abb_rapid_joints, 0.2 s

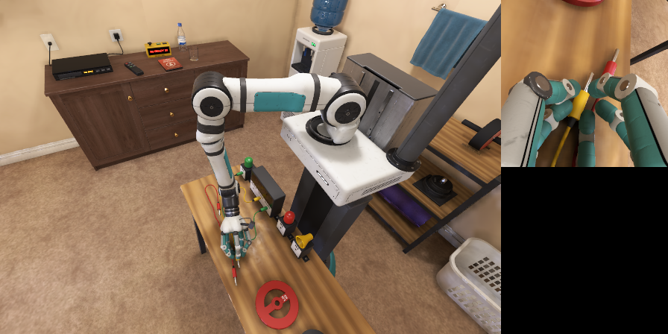R joints 19 82 110 93 49 -87, 394 84 25, 16 75 -65, 89 -39 -24, 23, tips 0 -21 147, 19 -6 146, 12 16 146, -8 16 145, -19 -8 146. Torso joints 845. Base. Camera 555 425 931, -32 -60 -73, -91 41 6
MoveAbsJ [19.3,82.1,109.6,92.8,49.2,-87.5], vmax, fine, tool0;
g_MoveTo 23.4;
Set_thumb [0.0,-20.7,146.5];
Set_index [18.9,-6.4,146.1];
Set_middle [11.6,16.3,146.3];
Set_ring [-8.3,16.4,145.4];
Set_little [-19.2,-8.4,146.5];
Set_torso [845.1];
Set_base [0.0,0.0,0.0];

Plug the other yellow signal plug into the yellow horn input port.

MoveAbsJ [19.3,82.3,109.4,92.7,49.4,-87.3], vmax, fine, tool0;
g_MoveTo 28.8;
Set_thumb [0.0,-21.1,147.0];
Set_index [20.9,-7.1,147.0];
Set_middle [12.8,17.9,147.3];
Set_ring [-15.6,17.9,147.6];
Set_little [-21.4,-5.6,147.7];
Set_base [-0.2,0.0,0.0];
